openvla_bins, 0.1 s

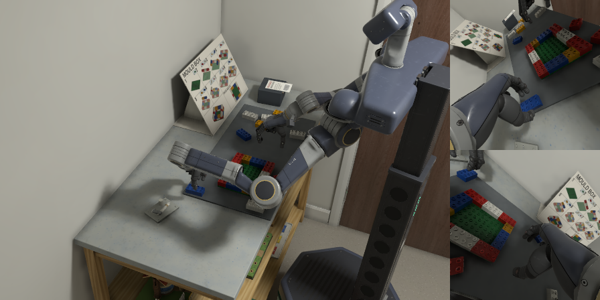R 179 -31 1944, -3 79 62, -92 -27 29, 71, tips 15 4 124, 24 89 125, 7 90 125, -9 40 66, -21 39 60. L -97 114 1793, -2 79 61, -32 57 -76, 40, tips 15 -20 124, 24 -74 126, 6 -74 125, -10 -41 66, -21 -39 59. Base. Camera 1269, 3 -79 -62

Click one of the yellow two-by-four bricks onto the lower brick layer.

132 117 142 128 129 129 188 128 128 128 128 128 128 128 128 128 128 128 128 128 128 128 125 130 132 128 130 129 106 128 128 128 128 128 128 128 128 128 128 128 128 128 128 128 128 128 128
